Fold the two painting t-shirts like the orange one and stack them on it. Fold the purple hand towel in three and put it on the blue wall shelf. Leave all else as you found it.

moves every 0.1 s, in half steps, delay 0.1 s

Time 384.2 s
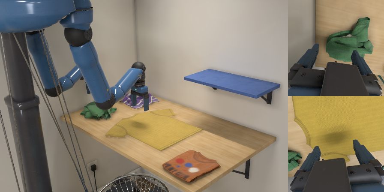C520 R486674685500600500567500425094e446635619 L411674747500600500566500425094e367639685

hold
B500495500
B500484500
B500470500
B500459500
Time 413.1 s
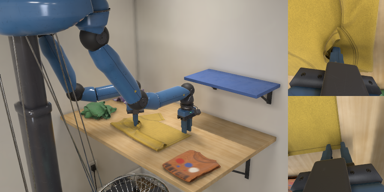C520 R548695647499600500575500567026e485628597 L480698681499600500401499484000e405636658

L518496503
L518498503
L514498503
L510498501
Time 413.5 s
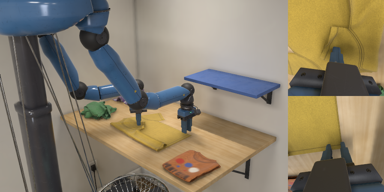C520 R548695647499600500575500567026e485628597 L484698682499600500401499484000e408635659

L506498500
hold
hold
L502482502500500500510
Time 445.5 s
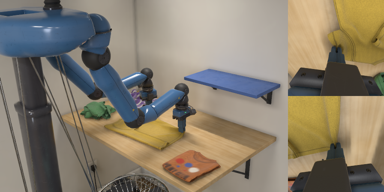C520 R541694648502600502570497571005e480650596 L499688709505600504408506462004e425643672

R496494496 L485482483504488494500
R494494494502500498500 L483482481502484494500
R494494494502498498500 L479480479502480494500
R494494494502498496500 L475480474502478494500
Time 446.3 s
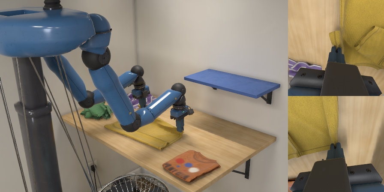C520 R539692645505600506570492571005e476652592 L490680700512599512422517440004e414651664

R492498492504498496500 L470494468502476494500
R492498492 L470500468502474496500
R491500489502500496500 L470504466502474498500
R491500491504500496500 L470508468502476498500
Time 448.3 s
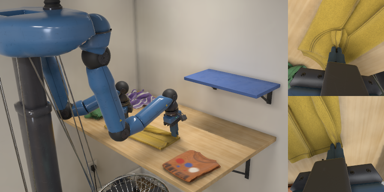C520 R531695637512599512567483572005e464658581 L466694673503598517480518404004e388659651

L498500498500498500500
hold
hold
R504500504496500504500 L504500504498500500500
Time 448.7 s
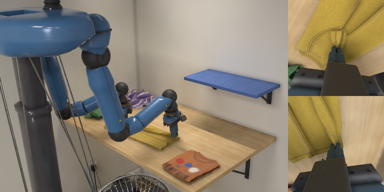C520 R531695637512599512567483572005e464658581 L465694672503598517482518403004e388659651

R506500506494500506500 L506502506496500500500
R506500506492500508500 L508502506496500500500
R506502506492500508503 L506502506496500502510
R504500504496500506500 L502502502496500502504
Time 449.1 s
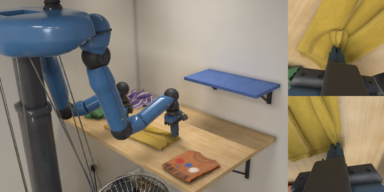C520 R532696638508599508568488572005e467657584 L466694673503599515481515403004e389659651

R498500498498500504508 L500502498498500500509
R494500494496500502500 L498500494498500500500
R494502494496500504517 L498502492496500502508
R494502496496500504500 L498502492496500502500
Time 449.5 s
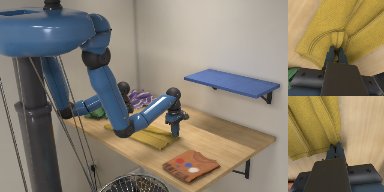C520 R532696637505600504568494573020e469656586 L467695673502599512481513403006e390659651

R496502496496500504508 L498502492496500500522
R494502496496500504500 L498504492494500500500
R494502494498500504504 L498504494496498502505
R496502496498500504500 L498502494496500502500
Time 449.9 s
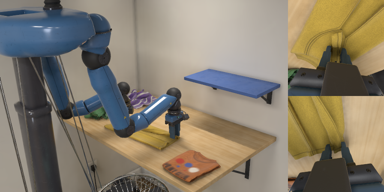C520 R531696637502600502568498573030e470656586 L466696671502600509481509402029e389659651

R496502496 L498500494
hold
hold
hold
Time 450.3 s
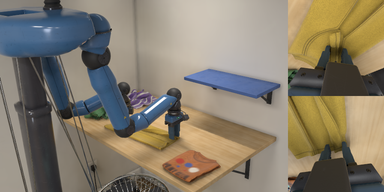C520 R530697636500600501568499573034e470656586 L466696670501600507481507402034e390659651

R498500498 L498500498
R498502498 L498502494
R496502496 L498502492
R494502496 L498502492
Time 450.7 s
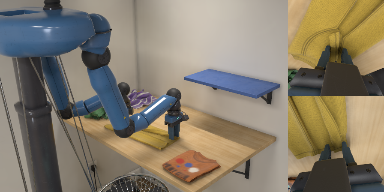C520 R530697635500600501568499573034e469656586 L466696669501600507481507402034e389659651

R494502494 L499500490
R492500492 L497500488
R491500489 L497500486
R489500487 L497500484
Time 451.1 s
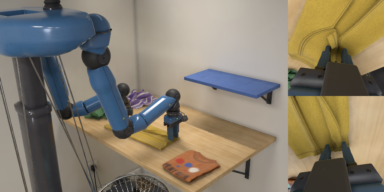C520 R528697634500600501568499573034e468657584 L465697667501600507481507402034e388659651

R487500487 L495498482
R487500487 L495498482
R489498487 L497498482
R489496487 L497498484504500498500
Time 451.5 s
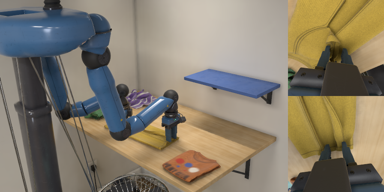C520 R526697631500600501568499573034e465658582 L465696663501600507481508402034e387659650

R491494489502500498500 L497494484506500498500
R491490491502500496500 L497490484506500498500
R492486492502500496500 L497488486508500496500
R494486494504500496500 L497488490508500494500
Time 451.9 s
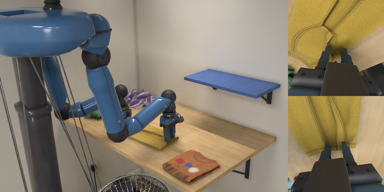C520 R524695629503600502568497573034e462658579 L464695660503599513481513403034e386660649

R494486496506500494500 L498488496506500492500
R496484496506500494500 L500486498505500490500
R498482498506500494500 L498486498505500488500
R500484500506500494500 L498486498505500490500
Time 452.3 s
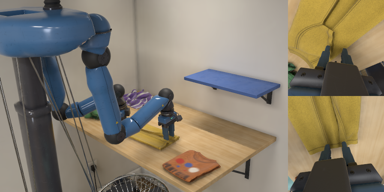C520 R523692628507600507568490573034e459659577 L464692659510598517482519403034e382660649

R500486500504500494500 L500488500502500492500
R500488500504500496500 L502490500502502494500
R500492500 L500494500502502496500
L500498500500500498500
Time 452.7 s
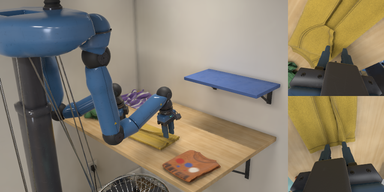C520 R523689628509599510568486572034e458659576 L464690659515597519483522404034e380660649

hold
hold
R494500504498500500506 L495500514500506502506
R490500507498500502515 L488500527500514504515
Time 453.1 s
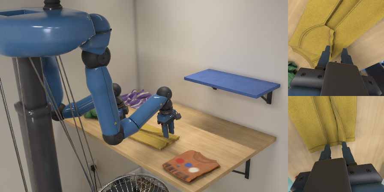C520 R522689628509599510568487572034e458659576 L463690660515597519481521404034e379660649

R485500509498500502500 L486500537498518504500
R483500511496500502526 L483502541498522506526
R483502513496500504500 L483502545498524506500
R483502513496500506538 L483502547498528508538
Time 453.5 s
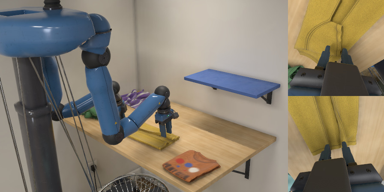C520 R519690630507599507568490572048e458659577 L460690669514598514465519408042e378660649

R481504511496500506500 L487504545498530508500
R481504511496502504516 L489504543498530508521
R483506511496502504500 L493506542495526510500
R483508511496500506505 L498508540493522512505
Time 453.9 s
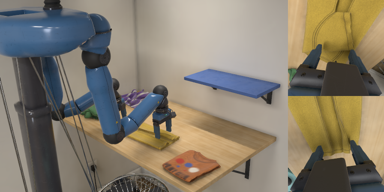C520 R516690633505600504569494572078e459659578 L458691677511599510447514417078e379660650

R484512507496500506500 L500512536491520511500
R486516507496500504500 L500514532491518511500
R490516503498500504500 L499514520493514512500
R496516502 L499514510496510508500
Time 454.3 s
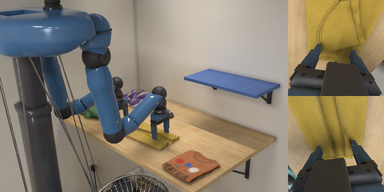C520 R512694634501600501569499572083e459659579 L457694685503600502434503425083e385660653

R498516500498500502500 L500516502
R498516500498500500503 L500516500500500502503
R500514500 L500516500
R500514500 L500514500
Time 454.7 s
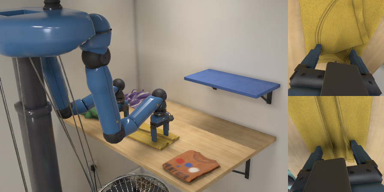C520 R512698635500600500569500572083e458659579 L457698686500600500432500427083e387659654

R500512500 L500512500
R500510498500498500503 L500510500500500498497
R500506500500498500497
R500504500
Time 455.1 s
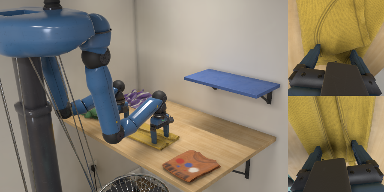C520 R512699634501600500569500573086e458659578 L457699686501600500432501427086e386659653

L500506500500500502496
hold
L500506500500500502503
hold
hold
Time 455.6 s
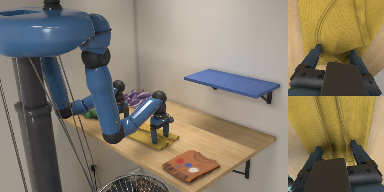C520 R512699634501600500568500573083e458659578 L457699686500600501432501427082e387659653

R504504504500498502500 L496506498500496500500
R509504511500492502500 L492506496500492500500
R511502517500488500503 L490506493498490502500
R513502519500488500503 L489506491498488502500
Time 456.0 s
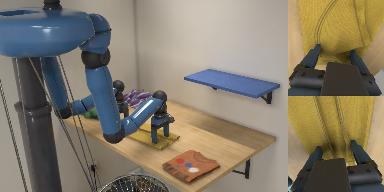C520 R513699635500600500567500575083e459659579 L457699685501600501434501425085e386660653

R515504521500486500503 L489506489500486500500
R515504523500484500503 L487506489500484500500
R515502525500484500497 L487506487500482502500
R514504527500482500500 L487506487500482502500
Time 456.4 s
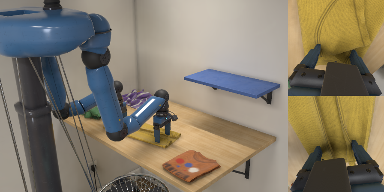C520 R516699640500600500557500582086e463658584 L455699683501600501443501418085e383660652

R516504529500480500500 L487506485498482502500
R516502531500480500500 L487506483498480502500
R516502533500480500500 L487506483500478502500
R516504535500478500500 L487506481500478500500
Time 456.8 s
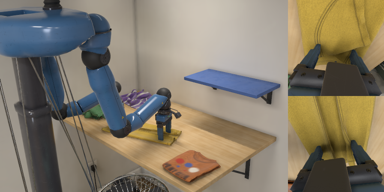C520 R519699646500600500545500589083e467656589 L452699680501600501455501411085e380660650

R514502537500476500500 L487506479498478500500
R512502537500476500503 L489506479498476502500
R514504539500476500500 L491506479500476502500
R514502541502476500500 L491506477500476502500
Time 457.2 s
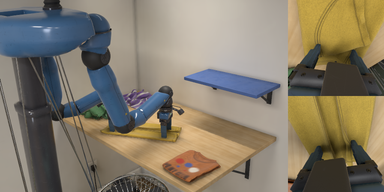C520 R522699654500600500529500596083e471653595 L450699676501600501471501404085e377660649

R510502541500476500500 L493506478498474502500
R507504543500474500497 L495506476498474500500
R507502545500474500500 L496506474500474500500
R507502545500474500496 L495506476500474502500
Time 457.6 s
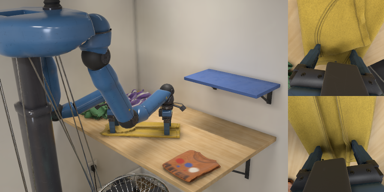C520 R524699663500600500511500599086e475649602 L449699671501600501490501401085e374660648

R505502544502474500509 L499506476498474502500
R503502544502474500500 L502506474498474500500
R501504544500476500500 L504506474498474500500
R499502544500476500500 L503506476498476502500
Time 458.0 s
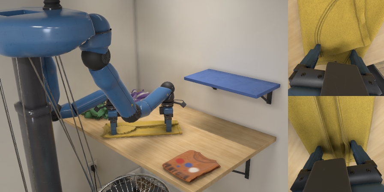C520 R525699672500600500492500600082e478645609 L450699666501600501509501400085e373660648

R497502542500474500500 L505506476498476502500
R497504542500474500500 L507506476500476500500
R496502540500476500500 L509506477500476500500
R494502540502478500500 L511506479498476502500
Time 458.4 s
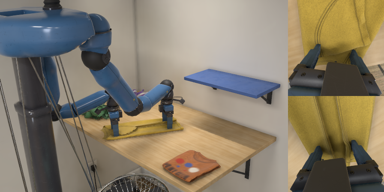C520 R524699681500600500473500596085e480640616 L451699661501600501527501404085e374660649

R494502538502478500500 L511506481498476502500
R492502536500478500500 L511506481498478500500
R492502536500478500500 L513506481498478500500
R492502534500478500500 L513506481498480500500
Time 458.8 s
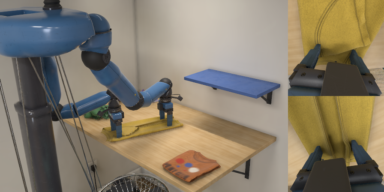C520 R522699689500600500458500591085e481635622 L454699657501600501543500410085e377660649

R490504529500480500500 L513506483500480500500
R490502529502482500500 L513506485500482502500
R490502525502484500500 L513506487498482502500
R491502523500484500500 L513506489498484500500
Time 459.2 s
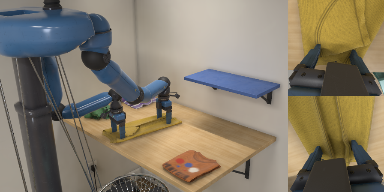C520 R520699695500600500445500583085e481630627 L457699653500600501555501417085e380660649

R491502521500486500500 L513506489498486500500
R491504519500488500500 L511506489498486500500
R493502518500488500500 L511506491498488500500
R495502514500490500500 L508506492500490500500
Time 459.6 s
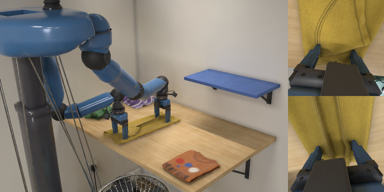C520 R518699699500600500438500578085e481627630 L459699651500600501563500422085e381660649

R498504508 L506506496
R500502504502498500500
hold
hold
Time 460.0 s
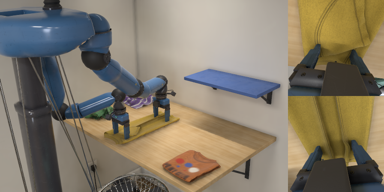C520 R517699701500600500434500575085e481626631 L460699651500600501566501425085e383660649

R500496498500502500500 L500498500498502500500
R500488496500504500496 L498490500498504500495
R498482494500506500500 L498484502500506500500
R496478492500508500492 L498480502500508500491
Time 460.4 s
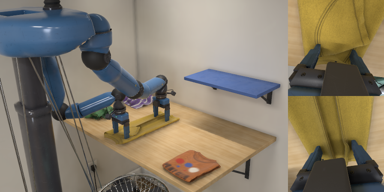C520 R517698701500600500435500576085e481627631 L460698651500600500565500424085e383660649

R495480490500512500494 L498482502500510500494
R493486486500516500491 L496488502500514500490
R491490477500520500500 L496492504500520500500
R488492471500526500494 L492494508500524500491
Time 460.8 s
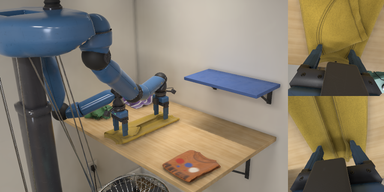C520 R516694698500600500444500583079e478633626 L460694651501600500557500418079e383660649

R484492463500530500500 L490496507500528500500
R483492455498530500487 L486496507500530500487
R479494447498532500500 L483496509500532500500
R476494440500534502495 L483498511500530500495
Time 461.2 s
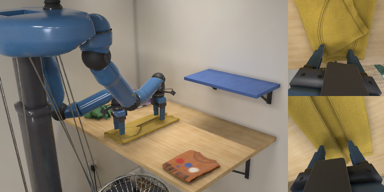C520 R512692689501600500463500593066e474641617 L457693653501600500538500408066e380660649

R472496434500534502500 L490500507500518500500
R470496436498532500500
R480498461498520500500
R493500488
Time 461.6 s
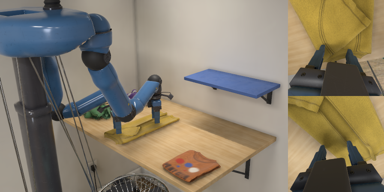C520 R507691677500600500485500599061e470648608 L455693654501600500527500404061e379660649

L500500500
hold
hold
hold
